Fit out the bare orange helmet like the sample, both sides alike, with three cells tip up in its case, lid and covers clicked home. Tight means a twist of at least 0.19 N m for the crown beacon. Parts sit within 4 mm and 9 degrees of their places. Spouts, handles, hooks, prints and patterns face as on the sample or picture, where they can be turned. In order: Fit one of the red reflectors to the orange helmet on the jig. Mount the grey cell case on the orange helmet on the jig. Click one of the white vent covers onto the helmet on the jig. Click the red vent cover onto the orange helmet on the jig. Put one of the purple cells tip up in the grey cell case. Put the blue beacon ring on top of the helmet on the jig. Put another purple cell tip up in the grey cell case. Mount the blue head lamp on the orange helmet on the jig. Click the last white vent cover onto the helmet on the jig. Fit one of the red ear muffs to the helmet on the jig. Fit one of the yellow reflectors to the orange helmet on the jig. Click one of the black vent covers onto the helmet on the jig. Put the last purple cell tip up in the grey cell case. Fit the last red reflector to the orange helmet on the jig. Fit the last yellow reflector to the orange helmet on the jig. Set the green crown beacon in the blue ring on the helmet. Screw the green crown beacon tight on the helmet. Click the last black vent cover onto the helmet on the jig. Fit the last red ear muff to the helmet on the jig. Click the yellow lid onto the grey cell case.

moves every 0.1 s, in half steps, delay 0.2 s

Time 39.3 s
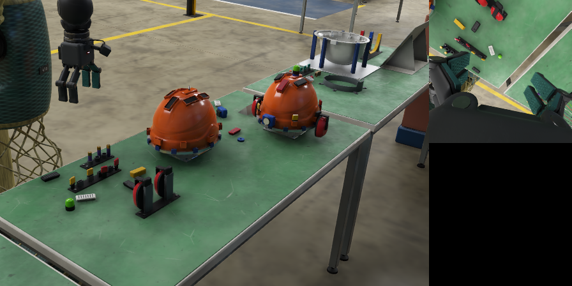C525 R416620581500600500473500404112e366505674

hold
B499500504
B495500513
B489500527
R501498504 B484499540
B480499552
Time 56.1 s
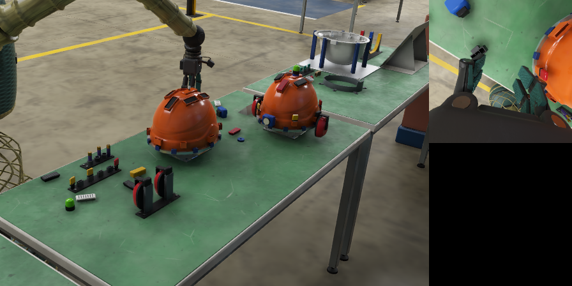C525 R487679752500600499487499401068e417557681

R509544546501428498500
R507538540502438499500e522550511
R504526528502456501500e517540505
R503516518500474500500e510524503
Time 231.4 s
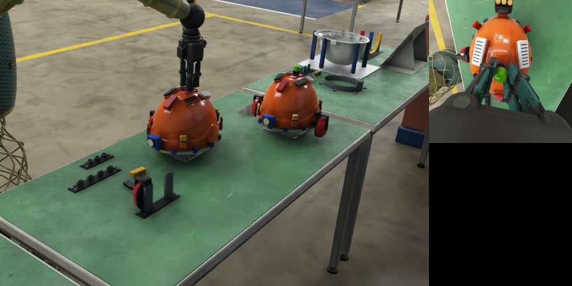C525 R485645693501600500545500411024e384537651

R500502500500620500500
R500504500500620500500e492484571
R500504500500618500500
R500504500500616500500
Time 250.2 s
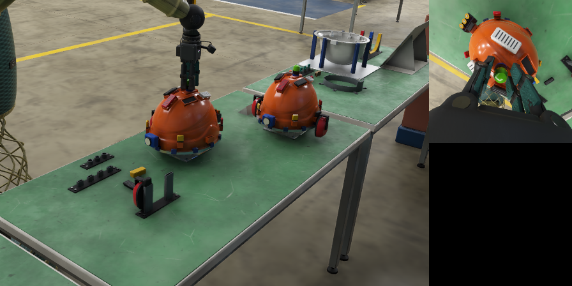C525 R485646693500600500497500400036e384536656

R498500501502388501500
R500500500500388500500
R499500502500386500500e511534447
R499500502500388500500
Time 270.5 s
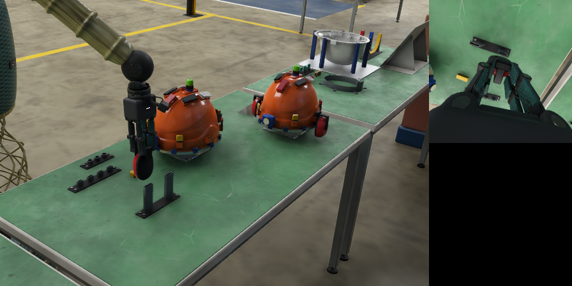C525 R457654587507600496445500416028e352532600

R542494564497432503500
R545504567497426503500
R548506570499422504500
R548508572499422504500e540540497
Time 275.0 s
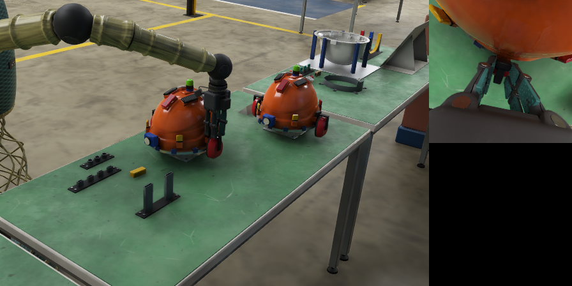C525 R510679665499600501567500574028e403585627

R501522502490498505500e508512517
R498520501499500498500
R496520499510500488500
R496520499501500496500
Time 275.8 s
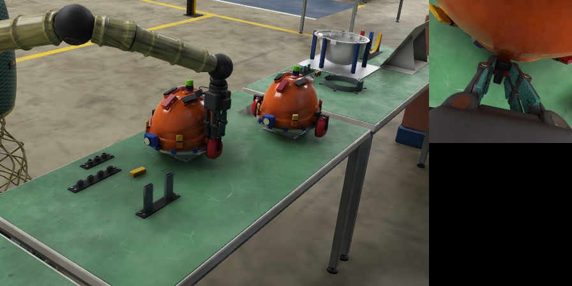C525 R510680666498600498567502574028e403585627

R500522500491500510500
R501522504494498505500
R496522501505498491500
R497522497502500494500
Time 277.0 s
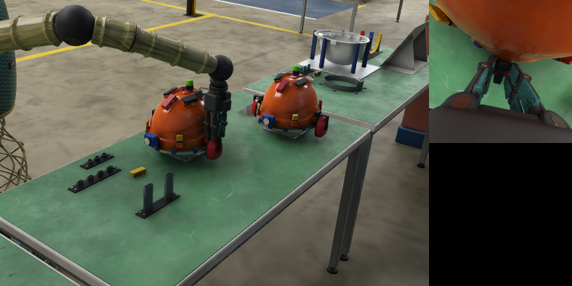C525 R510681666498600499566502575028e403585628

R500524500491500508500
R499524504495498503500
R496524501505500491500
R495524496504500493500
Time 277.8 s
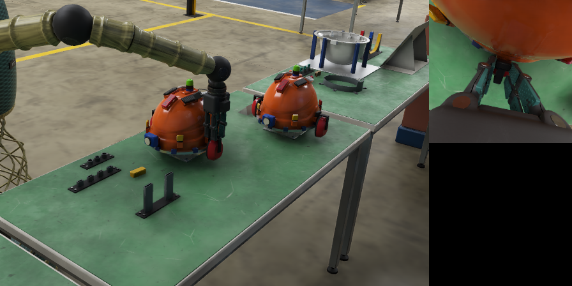C525 R510681666500600500567500574028e403585626

R498510499
R499502502500500500511
R499500502
hold
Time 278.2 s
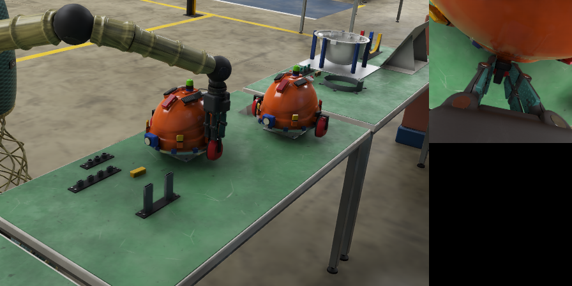C525 R510681666500600500567500574028e403585626

hold
R498496501
R498492499
R500486500e497498495
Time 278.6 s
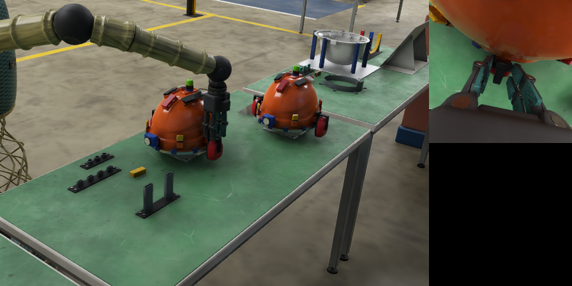C525 R510681666500600500567500574039e402584626

R499476498e496494493
R495466494
R485458481
R473454465500500500523
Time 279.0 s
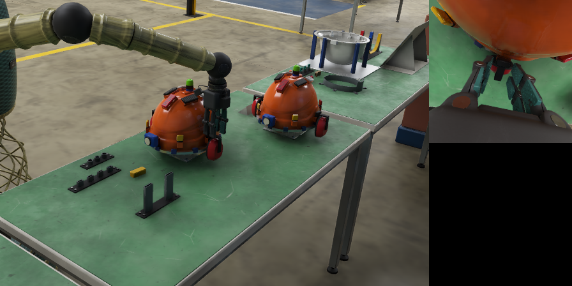C525 R509676665500600500567499574039e401582625

R454460443500502500500
R437474430
R421490427e438466413
R410500430e433472410
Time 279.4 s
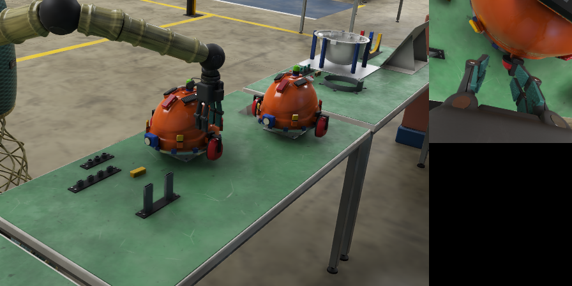C525 R500668654501600500568499574062e393573613

R399510437499502502500e430474413
R392516450e428476419
R387518465499502502500e429478429
R384522477499502502500e431480436
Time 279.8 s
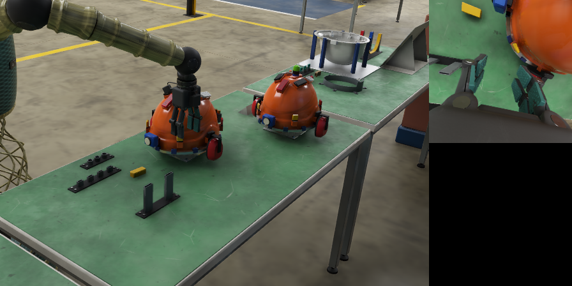C525 R479670640501600500568499573062e377567594

R390532491e442488448
R398546500499502502500e454496457
R419562506
R438576507
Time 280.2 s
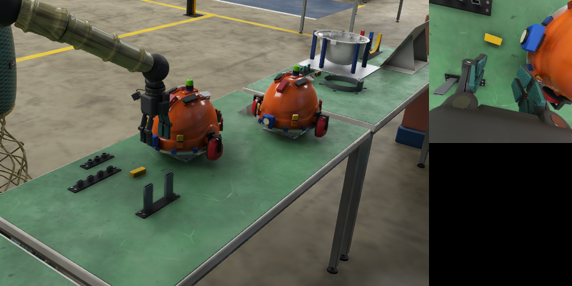C525 R456677637501600500569499572062e364564582

R460576507
R478568504e515526498
R491550502
R498530501
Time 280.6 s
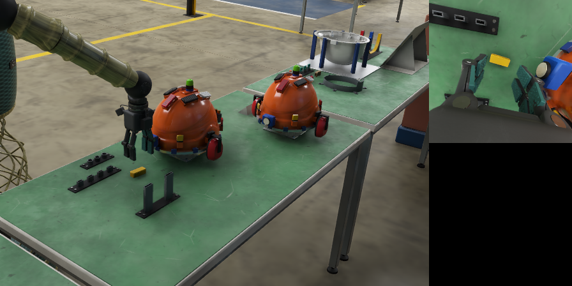C525 R446693638501600499569500572062e365568581

R499512502
hold
hold
hold
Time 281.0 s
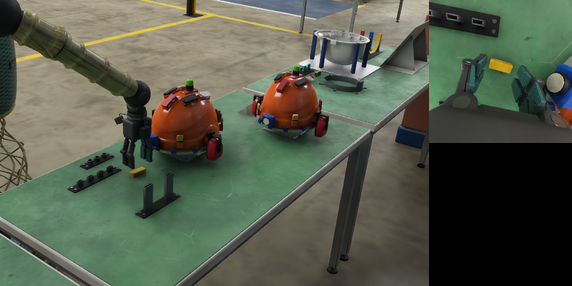C525 R446697638500600499569500572062e366569581

R500506500
R500516500
R499528502
R499532502
R500532500
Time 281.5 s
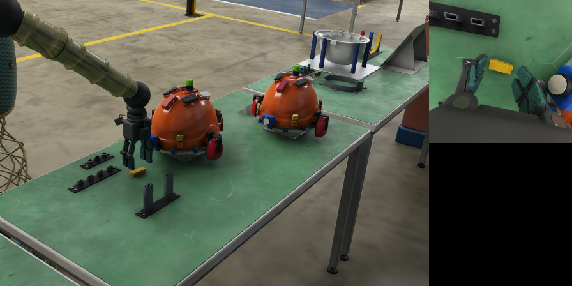C525 R446699638500600499569500572062e368571582

R500526500
R500516500e505514497
R500508500
hold
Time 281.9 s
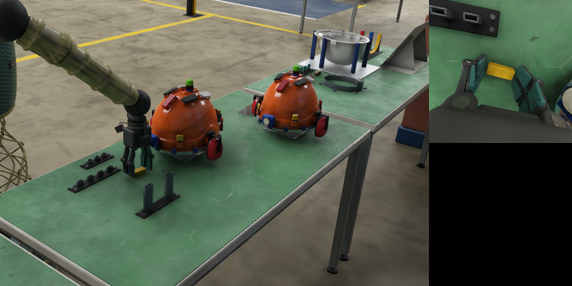C525 R446706638500600499569500572062e370573582

R499500502
R499498502500500500460
R499498502500500500460
R500500500500500500460
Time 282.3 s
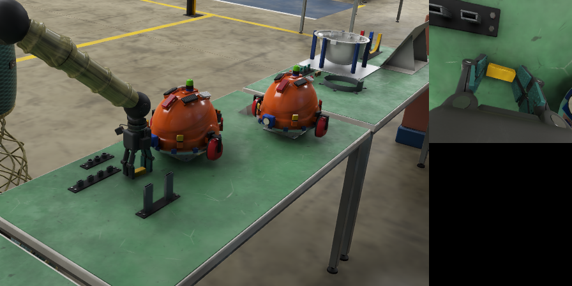C525 R446707638500600499569500572062e370574582

R499500502500500500490
R499500502500500500490
R500500500500500500490
R500500500
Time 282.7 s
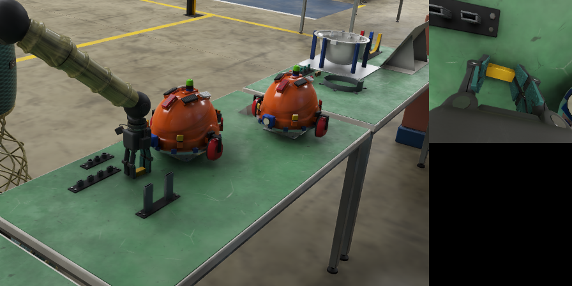C525 R446706638500600499570500572052e370574582

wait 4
R499494502
R499484502
R501464502
R502446501
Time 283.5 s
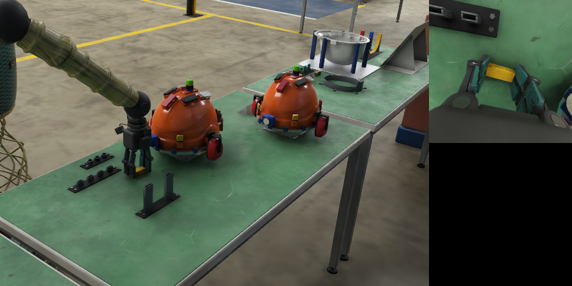C525 R446705638500600499569500572052e370573582

R508422502500502500500e476470495
R515406504499506502500e476466497
R531396509499510502500e485462510
R549398512498516501500e498462522
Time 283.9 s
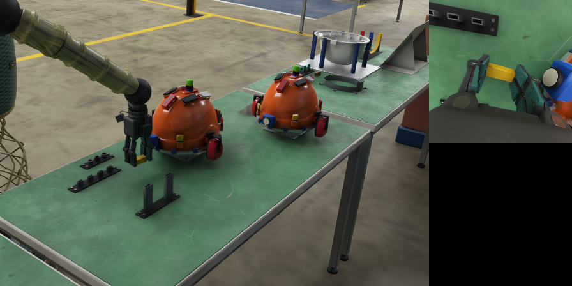C525 R448689638500600500571500570052e365567581

R568406518498522501500
R584416525498528501500
R596426534498534501500
R601432540498538501500e556484579
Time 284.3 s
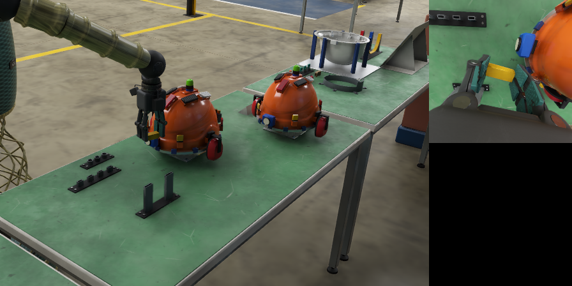C525 R462669642499600499581501558052e368559589

R601432546496540499500e559490584
R597434553496542499500
R592438564496544499500
R588442576496546499500
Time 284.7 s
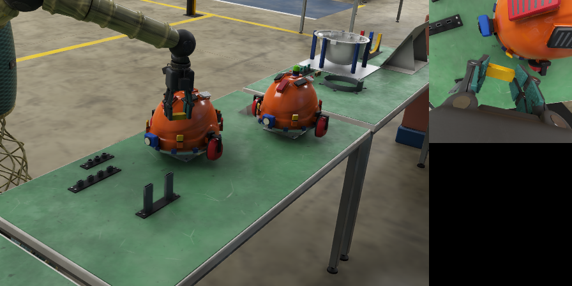C525 R483654652497600498595503532052e381557607

R582454584494546498500
R573464592494548498500e555516612
R564478604496550499500
R556492610496550499500
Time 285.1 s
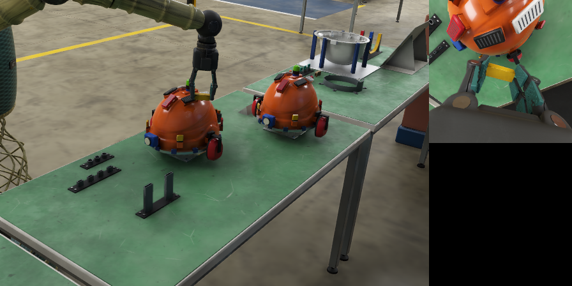C525 R501643670496600496600504497052e393558632

R543506617494548498500
R532520620494546498500
R520538616495542496500e528542596
R511554612497538497500
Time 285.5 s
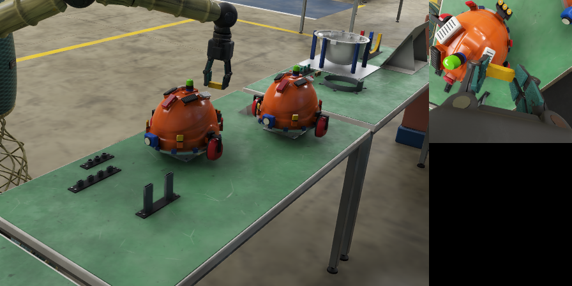C525 R511644695494600494592503461052e402565658

R504568599496534499500
R502570588496528499500
R497566566499520498500
R496556543501514498500
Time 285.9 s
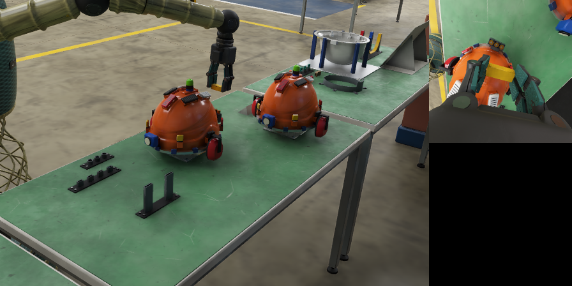C525 R512657717493599493579501439052e407576676

R497536518
R498522506500502500500
hold
hold
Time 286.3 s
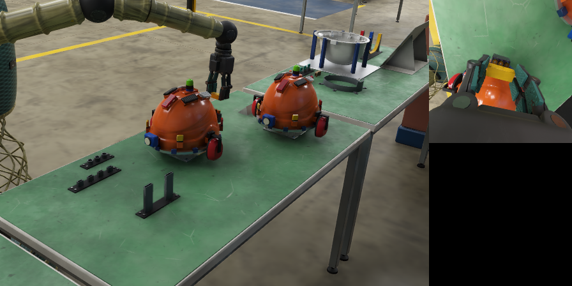C525 R512666723493600493575500434052e408580680

R498498499
hold
R500502500
R499518498501500498500
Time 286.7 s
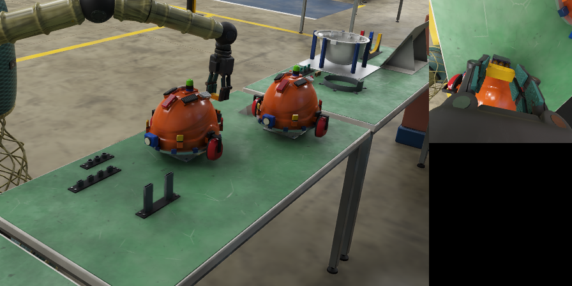C525 R512666723493600493575500434052e408580680

R497534495503500497500
R497534495
R497526495
R499520498
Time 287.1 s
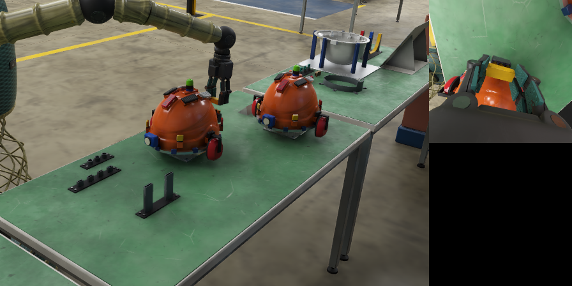C525 R511672722495600494575500434052e409581678

R498516499
R498516499e504510493
R498514499
R500508500
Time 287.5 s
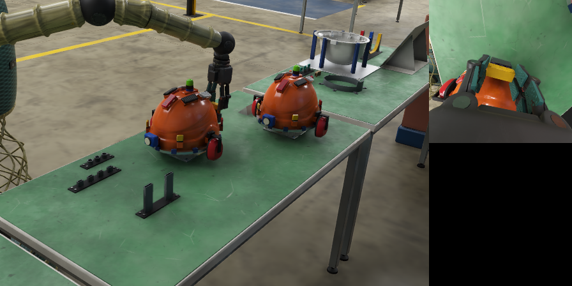C525 R511676722495600494575500434052e409583677

R500502500
hold
hold
R498502499
R498506499
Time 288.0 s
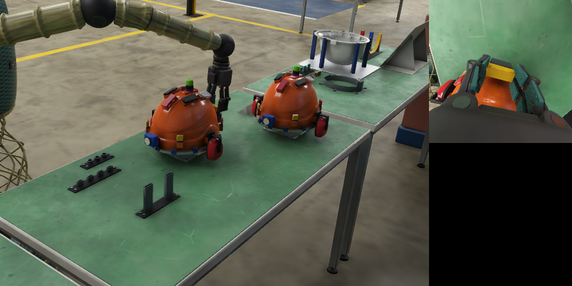C525 R511677722495600494575500434052e410584677

R498510499
R498512499
R500512500
R498516499498500501500
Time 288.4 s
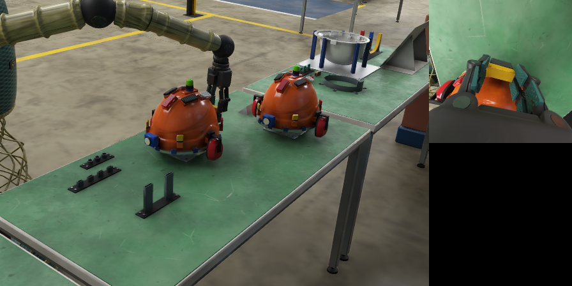C525 R511679721495600494575500434052e410584677

R498526499
R496534499497500503500
R497540497
R497546497
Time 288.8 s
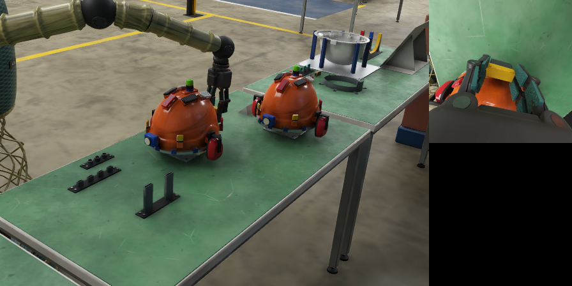C525 R511679722494600493575500434052e410586678

R497548497
R495550496
hold
hold
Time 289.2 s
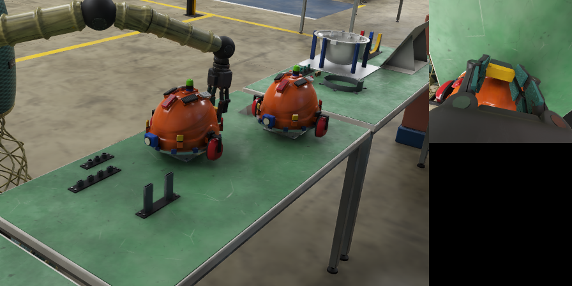C525 R511679722494600493575499433052e410587679

R497530497502500499500
R497512497505502497500
R497502497
R498496499502502499500
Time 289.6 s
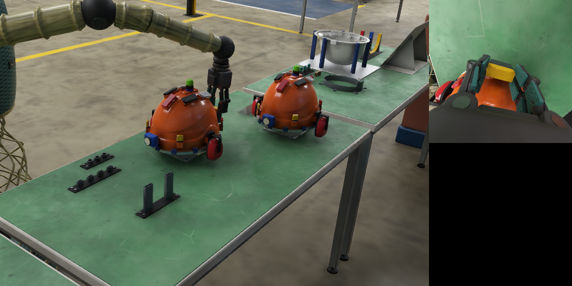C525 R511679722495600494575499433052e410584677

hold
R498496499500500500500
hold
R500498500
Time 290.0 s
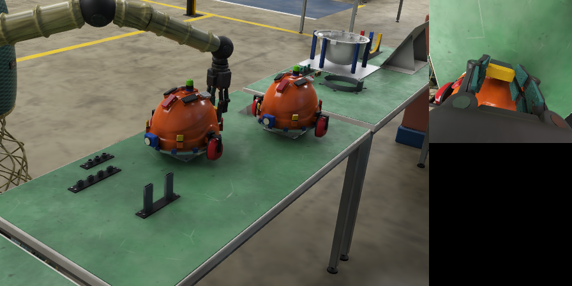C525 R511679721497600496574500433052e409583676

hold
R498504499
R498508499
R498506499498500501500
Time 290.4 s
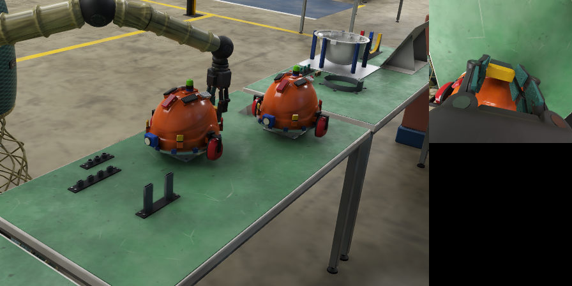C525 R511679721496600496574500433052e409583676

hold
hold
hold
R498502499
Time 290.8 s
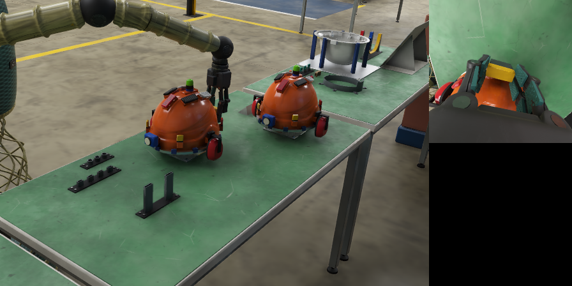C525 R511679721496600495574499433052e409583676

R500500500500500500511
hold
hold
hold
R499498502
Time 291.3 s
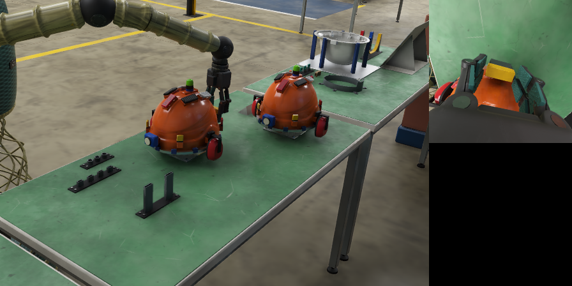C525 R511679721496600495574499433064e409583676

R499492502
R499486502
R501474502
R503462505
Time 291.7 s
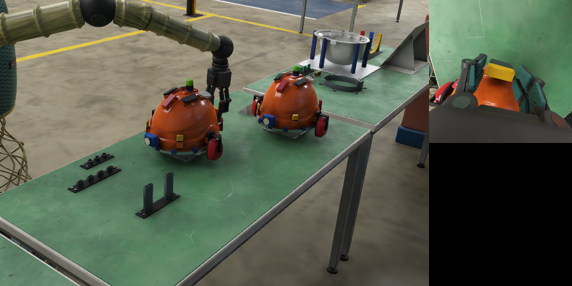C525 R511678721496600495574499433064e409582676

R507444510
R512430516502500499506
R522414525505500497500e496490515
R527408529506500495500e498496522
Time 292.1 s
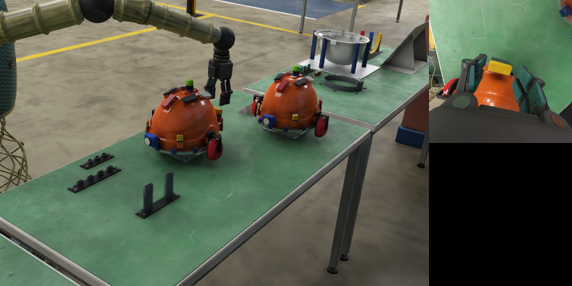C525 R512666724497600496574500433063e408579678

R527416529e496506528
R523426528503500497500e499508533
R515450519
R511468512502500499500
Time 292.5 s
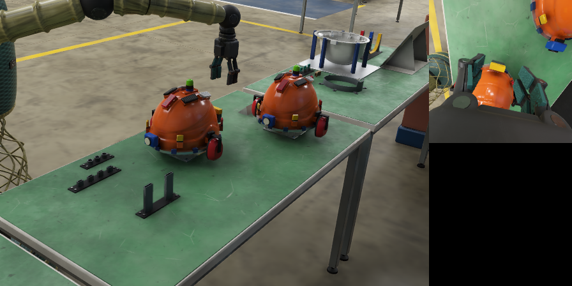C525 R518648730499600499574500433069e407579684

R505486506
R501496502
hold
hold
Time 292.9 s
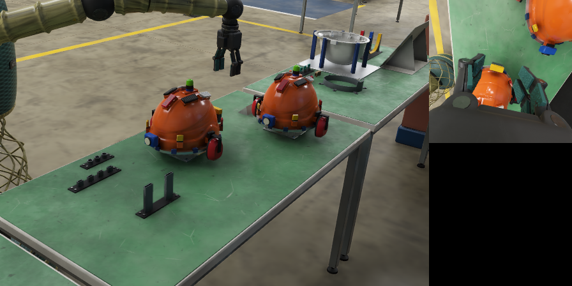C525 R519644731500600500574500433069e407580687

hold
hold
hold
hold
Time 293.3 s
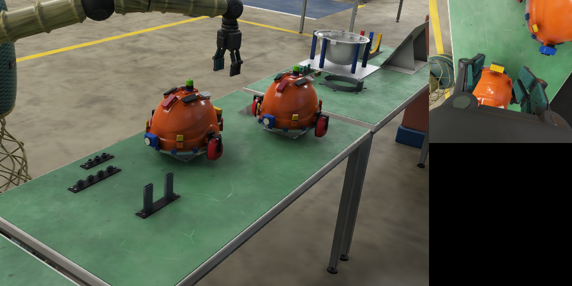C525 R519644731500600500574500433069e407580687

hold
hold
hold
hold
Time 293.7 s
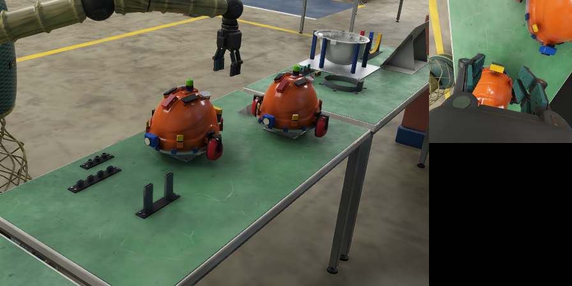C525 R519644731500600500574500433069e407580687

done
